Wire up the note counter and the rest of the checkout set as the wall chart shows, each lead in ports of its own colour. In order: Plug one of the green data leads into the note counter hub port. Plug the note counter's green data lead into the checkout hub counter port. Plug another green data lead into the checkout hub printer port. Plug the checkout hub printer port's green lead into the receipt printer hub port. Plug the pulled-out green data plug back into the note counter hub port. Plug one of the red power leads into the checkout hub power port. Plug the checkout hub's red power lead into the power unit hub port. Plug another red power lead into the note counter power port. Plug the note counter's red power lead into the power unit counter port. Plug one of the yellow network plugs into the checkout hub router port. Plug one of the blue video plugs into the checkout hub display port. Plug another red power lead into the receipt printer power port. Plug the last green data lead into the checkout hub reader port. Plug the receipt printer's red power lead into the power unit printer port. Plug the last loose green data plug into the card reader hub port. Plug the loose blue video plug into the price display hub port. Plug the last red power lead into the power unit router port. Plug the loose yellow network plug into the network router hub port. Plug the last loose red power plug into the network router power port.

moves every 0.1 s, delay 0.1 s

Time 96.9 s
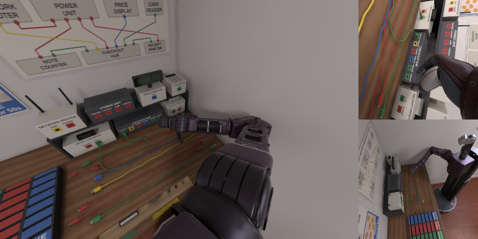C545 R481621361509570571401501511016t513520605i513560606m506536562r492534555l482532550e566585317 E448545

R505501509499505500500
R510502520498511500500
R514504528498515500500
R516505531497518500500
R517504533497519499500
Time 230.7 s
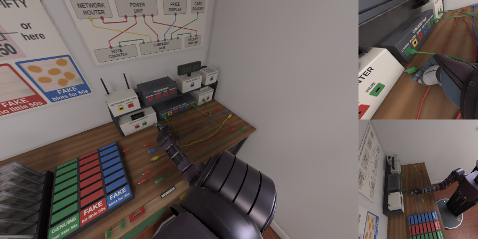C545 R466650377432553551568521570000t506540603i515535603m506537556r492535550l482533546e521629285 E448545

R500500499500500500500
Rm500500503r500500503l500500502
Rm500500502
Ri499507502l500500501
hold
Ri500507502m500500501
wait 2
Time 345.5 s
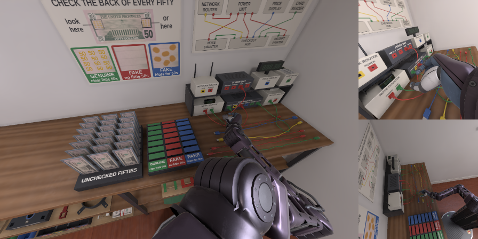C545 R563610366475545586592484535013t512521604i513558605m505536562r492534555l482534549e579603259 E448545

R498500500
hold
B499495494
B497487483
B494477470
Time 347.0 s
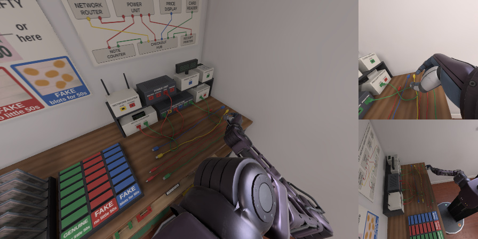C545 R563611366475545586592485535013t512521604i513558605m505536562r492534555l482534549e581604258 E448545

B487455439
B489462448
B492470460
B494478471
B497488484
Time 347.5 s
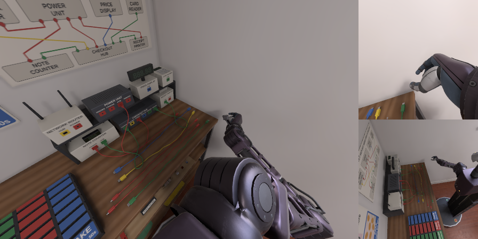C545 R563611366475544586592485535013t512521604i513558605m505536562r492534555l482534549e579604258 E448545

hold
hold
hold
hold
hold
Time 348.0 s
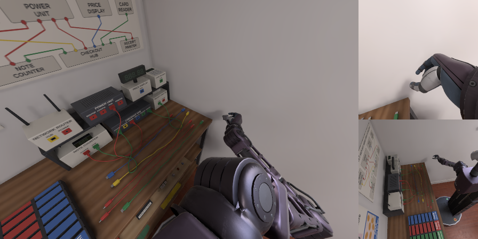C545 R563611366475544586592484535013t512521604i513558605m505536562r492534555l482534549e579604259 E448545

hold
hold
R488503505499497495500
R478506510498494489500
R471508514498492485500e499501522
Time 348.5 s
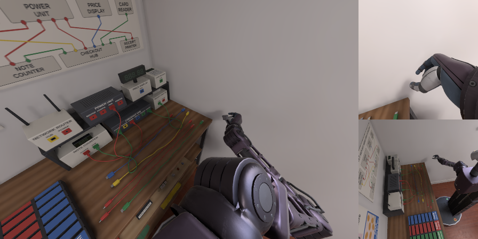C545 R560612368474546585591481538013t512521604i513558605m505536562r492534555l482534549e578605262 E448545

R470509515498491484500e500499524
R469509515498490484500e500498526
R470508514497490483500e500497526
R470508514497491483500e499495527
R472508513497491483500e499494527
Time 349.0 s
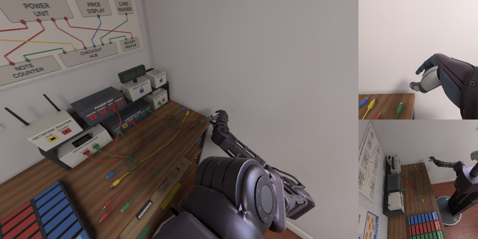C545 R545616375477557579574458553013t512521604i513558605m505536562r492534555l482534549e578603275 E448545

R472508513497490484500e498493527
R473508513497490484500e498492527
R473507513497491484500e497491528
R473506512497491484500e496490529
R473506512497490483500e495489529
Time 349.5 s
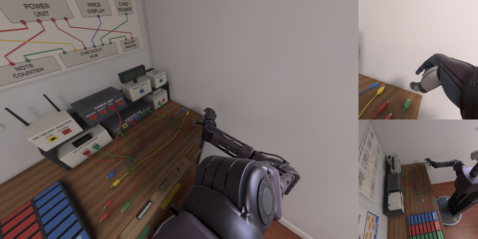C545 R532621382483567572549443565013t512521604i513558605m505536562r492534555l482534549e576600290 E448545

R474505512497490483500e494488528
R475504513498490484500e492487529
R475504512497491484500e492485529
R475504512497491483500e490485529
R476502512497490484500e489485527
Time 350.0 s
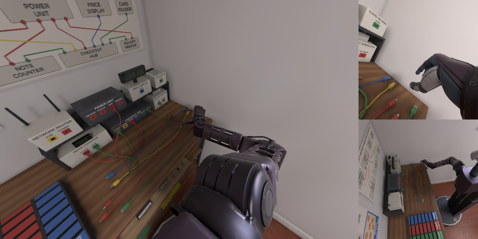C545 R519624389493574566519436574013t512521604i513558605m505536562r492534555l482534549e572593305 E448545

R476502512497490484500e488484526
R477501512497490484500e487484525
R477500512497490484500e486485524
R477500511497489484500
R478499511496489485500
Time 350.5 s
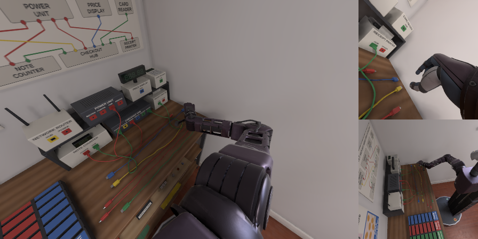C545 R508626395504578562486439578013t512521604i513558605m505536562r492534555l482534549e565586317 E448545

R478499511496490485500
R479499512497490484500
R479499512497489484500
R479499511497489484500
R479500510497490485500
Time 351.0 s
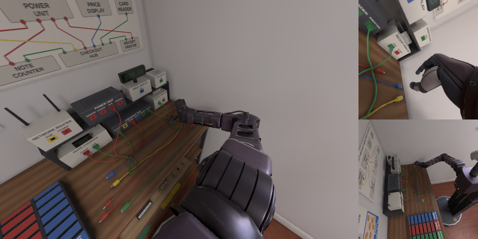C545 R497626402516579559455453576013t512521604i513558605m505536562r492534555l482534549e556584324 E448545

R480501510497490485500
R480503510496490484500
R481505510497490484500
R482508509497489485500
R484510508497489484500
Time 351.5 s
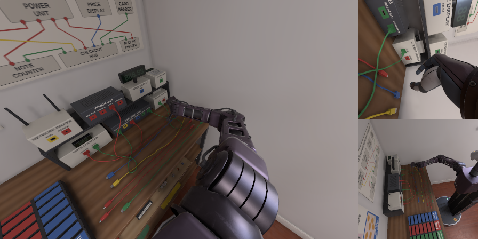C545 R487628408528577558431473568013t512521604i513558605m505536562r492534555l482534549e545586329 E448545

R486513506497489484500
R490516504497490485500
R494518502497491486500
R497519500498493490500
R499517499
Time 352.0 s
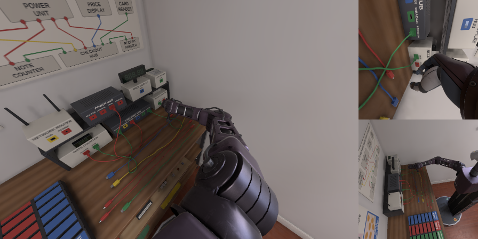C545 R482636411537571559416498555013t512521604i513558605m505536562r492534555l482534549e535588331 E448545

R500511498500499499500
hold
hold
hold
hold
R500509500
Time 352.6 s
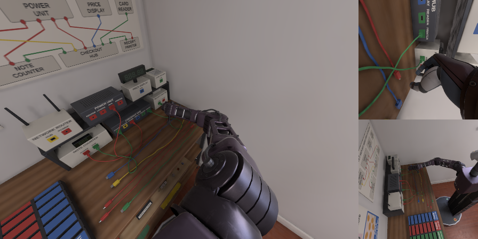C545 R482640411537571560415500553013t512521604i513558605m505536562r492534555l482534549e534590330 E448545

R500520500
R500526500500499500500
R501526500
R501522500
R500516499
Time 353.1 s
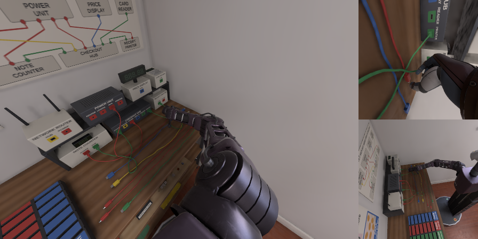C545 R483651411537571560415500552013t512521604i513558605m505536562r492534555l482534549e529595328 E448545

R500507498
R501502498
Ri500498500
hold
R500500499t500505500i500494500l501499501
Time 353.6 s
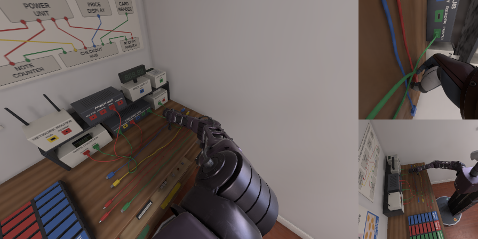C545 R483654411537571560415499552014t512521604i512559606m505536562r492534555l482534549e528596328 E448545

hold
Ri501493500
Rt501505500i501493500
Ri501493500
Rt500504500i501492499
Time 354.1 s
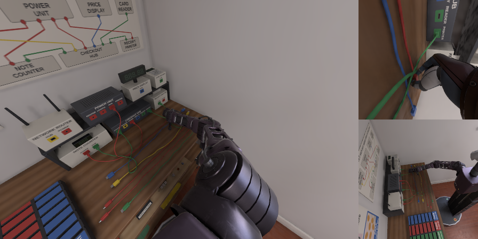C545 R483654412537571560415500552004t513528605i513552606m505536562r492534555l482533550e528596328 E448545

Rt500505500i501491499
Rt500503499i501492498
Rt501513495i503484494m500500498r500500499l500500499
Rt503522491i505475489m500500497r500500497l500500498
Rt503525490i505473488
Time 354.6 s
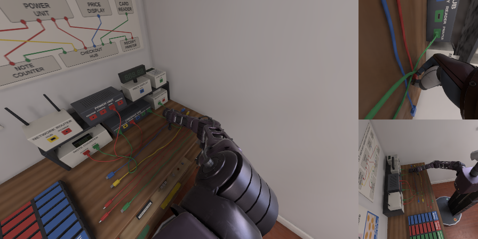C545 R483654412537571560415500552001t513529604i513548606m505536561r492534554l482533549e528596328 E448545

Ri505474488m500500497l501500498
Rm500500497r500500498l501500498
Rr500500498
Rm500500497r500500498l500500498
hold
R500499499m500500498r500500498l500500498
R502492498m500500498r500500498
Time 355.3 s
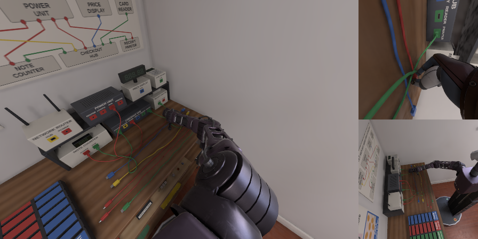C545 R483654411537571560415500552000t513530605i513548606m505537555r492534550l482533545e528596328 E448545

R505484495t502521492i504477490l500501498
R513482490t501514495i503484494m500501498r500501498
R519485485t501512496i502486495
R523489482t502513496i502484494l500501499
R523492480t502515495i502482493r499501499e531482499
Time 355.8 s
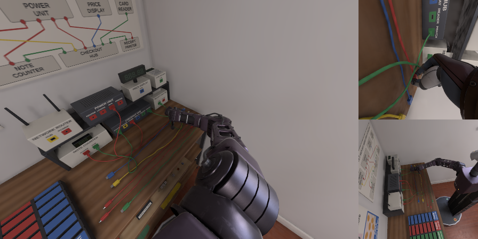C545 R490647406537571560415500552001t512529605i514548607m505538553r492535548l482534543e542591328 E448545

R522493479t502518494i503480492e529481498
R521493478t502520492i503478490
R518493476t503522491i503476489r500501500
R516493475t503524490i503474487
R514493474t504524490
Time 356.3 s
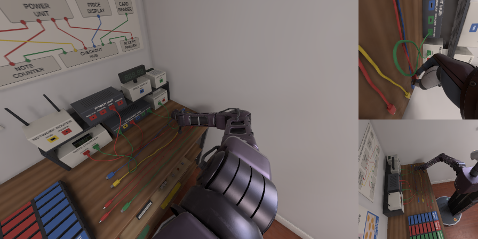C545 R500644394537571560415499552001t512529605i514548606m505538553r491536547l482535543e555581326 E448545

R513492473
R511492473
R510492472
R509492473
R508493477
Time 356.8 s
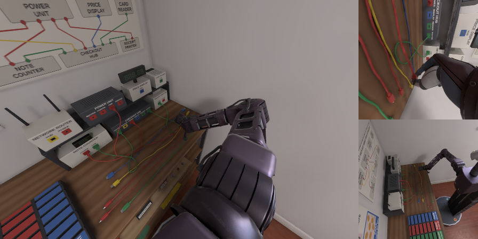C545 R506640380536571561415499552001t511529605i514547606m505538553r491536547l482535543e562568326 E448545

R504496486
Rt504521492i504478490
Rt503515495i502484494r500500499
Rt503512496i502486495
R500499499
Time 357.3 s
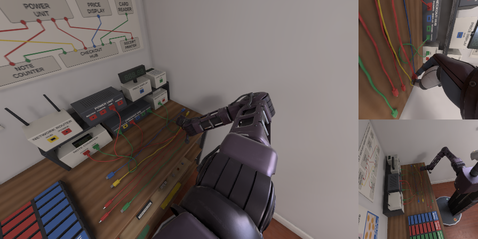C545 R507639377537571560415500552001t512529605i513548606m505538553r492536547l482535543e562565326 E448545

hold
Rt501513496
R498499498499499499500
R493494491495497497500
R487488482491494494500
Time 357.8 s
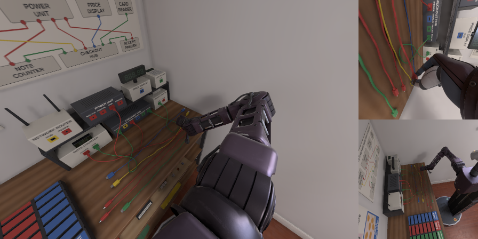C545 R506638375537572559414503551001t512529605i513548606m505538553r492536547l482535543e562564326 E448545

R482484475488492492500
R480483472486492491500t502514495i503485494
R479483472486492491500t502516494i503482493
R479483472486491492500t502519493i503480492
R478482471487490493500t503521492i502479490
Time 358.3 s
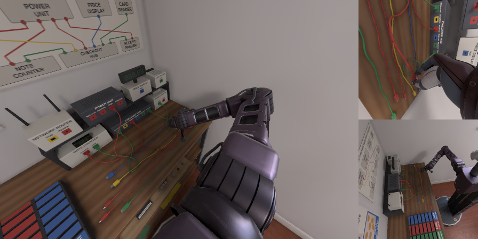C545 R496630361540579547410526534000t510530604i518547607m505538553r492536547l482535543e561562327 E448545

R477481470489489494500t506522492i500477489
R475482470495486499500t508524490i502475487
R474483471500484504500t509524490i504475488
R472483472502483506500i505476488
R470483474502483506500t509523491i504478490
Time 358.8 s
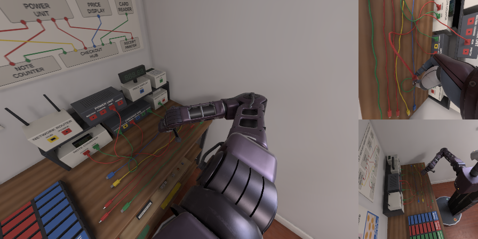C545 R483620347528582550404528508000t509529604i514547606m505538553r492536547l482535543e558568328 E448545

R466483477501483506500t508520492i503480491
R463484479501482507500t507519494i503482493
R462484479502482507500t505514496i502488496
R462483478502483507500t504516495i501485494e476521504
R461481477502483506500t504517494i501481492e473512508
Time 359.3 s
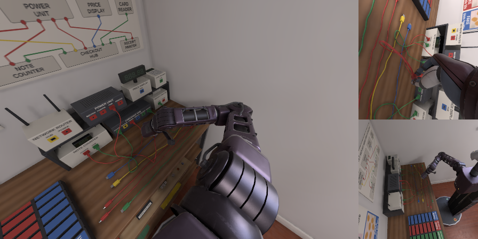C545 R464612335501582557404517478001t513529605i514548607m505538553r492536547l482535543e549580330 E448545

R460480479502483506500t503515495i502483494
R457482487502482507500t502517494i503482493
R455485498502482507500t502520492i504480491
R455490512502483507500t502522491i504477489
R456494524502483506500t503524490i501475488
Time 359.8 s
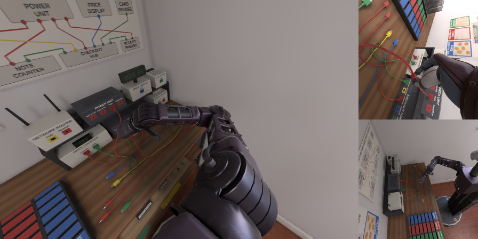C545 R441603332474578557414508449001t512529605i514548606m505538553r492536547l482535543e532586333 E448545

R459498532501484506500
R461499535501485507500i505475488
R463500536502485506500
R464500535502486506500
R467501531502488505500
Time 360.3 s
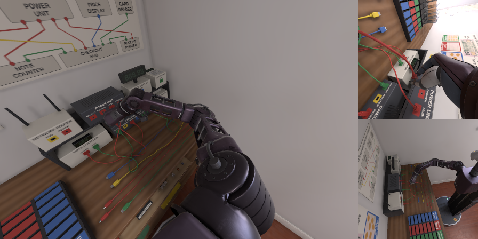C545 R419603350451573548432502427001t512529605i513547606m505538553r492536547l482535543e517586334 E448545

R472501525502491504500
R479500518
R486500512
R493500505
R499500501500500500500t503518493i504481492
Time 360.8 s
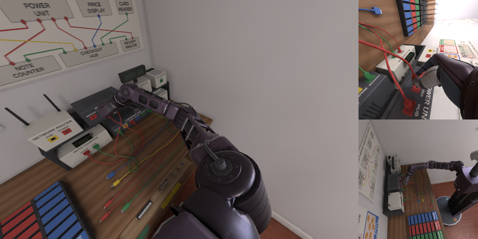C545 R409603359445571544438501422001t512529605i513547606m505538553r492536547l482535543e505585333 E448545

Rt502513496i502487495
hold
hold
hold
hold
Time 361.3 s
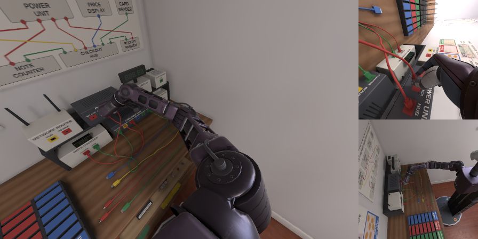C545 R409603359445571544438500422002t512528605i513548606m505538553r492536547l482535543e505585333 E448545

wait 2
R497498500499502499500
R495497501497503497500
R494497501
R495498502
R496499502
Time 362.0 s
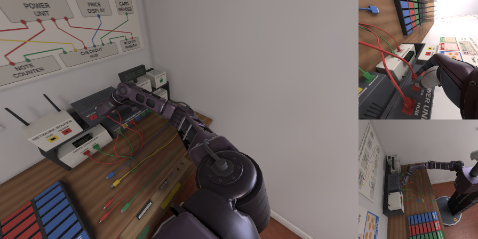C545 R407603360448574543436500423002t512528605i513548606m505538553r492536547l482535543e501583333 E448545

R497499502
R497499501501499499500t501514495
R498499501502498499500
R498499501502497498500
R499499501502497498500t501516495i503484494
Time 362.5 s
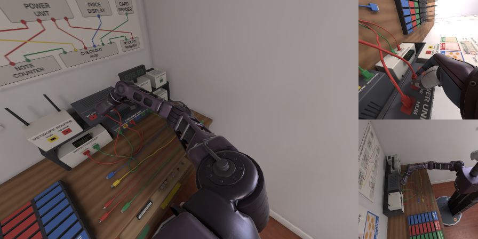C545 R406602361448574543438502422001t512529605i513548606m505538553r492536547l482535543e498582333 E448545

R498499501502498499500t501518494i503482493
R498500500502498499500t502520493i504480492
Rt502522491i502478490
Rt502524490i501476489
Rt503525489i504475488
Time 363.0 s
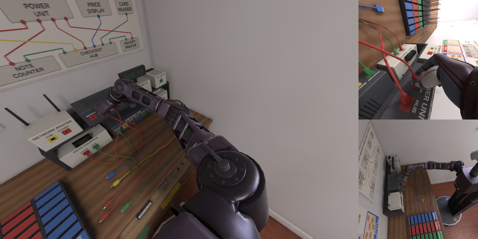C545 R405602362448574543440505420001t511529605i513547606m505538553r492536547l482535543e497581333 E448545

R499500500
hold
hold
hold
R498500499t504528487i504471485
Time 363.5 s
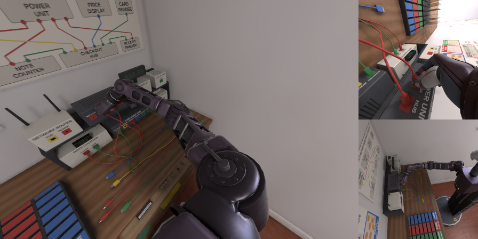C545 R406602362448574543440505420000t511530605i514547606m505538553r492536547l482535543e497581333 E448545

R497500500t506532484i506467481
R496500501t506533483i506467480
R495500502i506467480
R494500504
R494501505
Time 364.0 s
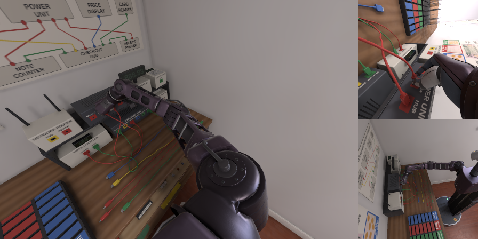C545 R404602363448574543441505420000t512529605i514547606m505538553r492536547l482535543e495580333 E448545

R493501505501500500500
R493501505
hold
hold
hold
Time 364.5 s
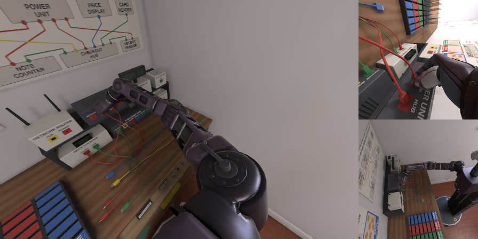C545 R404602363448574543441506419000t513530605i514547606m505538553r492536547l482535543e493580333 E448545

R498501501t503529486i505471484
R500500499t501513496i502487495
R501500498t500499500i500501500
R501500497t501497500i500502500
R501499497t501495500i499504500
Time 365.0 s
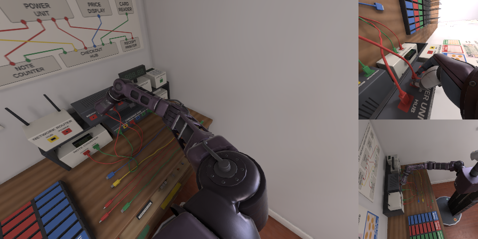C545 R405602362448574544441506420003t512528605i514550607m505538553r492536547l482535543e496580332 E448545

R502498497t501488499i499512498m500499503r500499503l500500502
R507491493l500499502
R514484489499502502500t500495500i499507499m500499507r500498506l501498505
R524480488498507505500i499501500m500499506r500499503l500499503
R533482490498512508500t500502500m500500505
